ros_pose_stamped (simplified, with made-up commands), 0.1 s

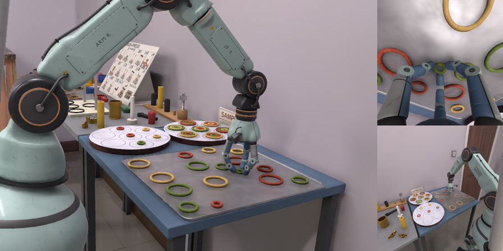R 489 -142 18, 0 0 -100, 5 100 0, 24, tips 0 -20 146, 17 10 146, -18 10 146. Base. Camera -294 -832 419, 62 74 -26, 78 -63 5
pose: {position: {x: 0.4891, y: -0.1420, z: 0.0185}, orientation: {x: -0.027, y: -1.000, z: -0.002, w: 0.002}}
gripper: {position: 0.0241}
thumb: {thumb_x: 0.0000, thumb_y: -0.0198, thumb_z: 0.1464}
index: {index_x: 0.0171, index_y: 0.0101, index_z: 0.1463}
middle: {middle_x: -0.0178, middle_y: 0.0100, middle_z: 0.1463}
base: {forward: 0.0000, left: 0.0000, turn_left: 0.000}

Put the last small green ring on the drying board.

pose: {position: {x: 0.4891, y: -0.1420, z: 0.0266}, orientation: {x: -0.027, y: -1.000, z: -0.002, w: 0.002}}
gripper: {position: 0.0088}
thumb: {thumb_x: 0.0000, thumb_y: -0.0168, thumb_z: 0.1451}
index: {index_x: 0.0137, index_y: 0.0073, index_z: 0.1444}
middle: {middle_x: -0.0144, middle_y: 0.0080, middle_z: 0.1451}
